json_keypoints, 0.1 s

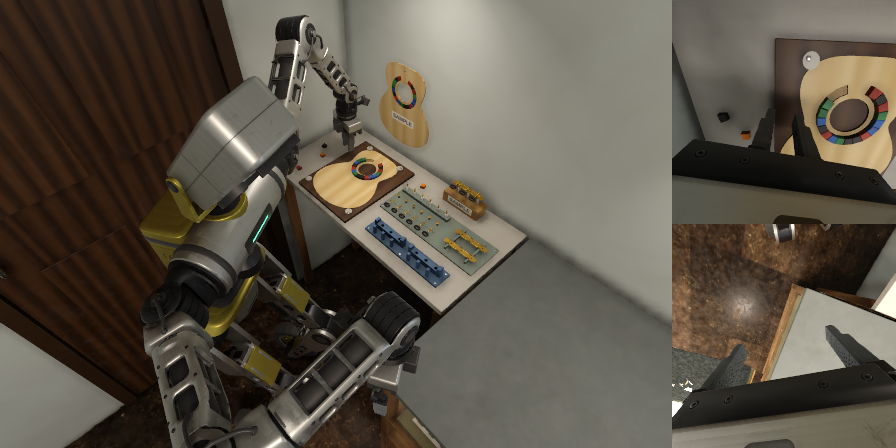R 428 -183 221, 0 0 -100, 0 100 0, 110. L 97 617 47, -1 2 -100, 73 -68 -2, 25. Base. Camera 476 -446 950, -26 60 -76, 95 31 -8
{"right": {"points": [428.4, -183.0, 341.1, 428.3, -247.9, 221.0, 428.4, -117.9, 221.2]}, "left": {"points": [98.5, 614.8, 167.2, 113.3, 601.4, 46.8, 80.4, 632.0, 47.8]}, "base": [0.0, 0.0, 0.000]}

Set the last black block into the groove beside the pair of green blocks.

{"right": {"points": [428.4, -182.7, 341.1, 428.3, -247.7, 221.1, 428.4, -117.7, 221.1]}, "left": {"points": [43.4, 627.2, 165.1, 64.0, 622.5, 44.8, 25.3, 645.2, 45.7]}}
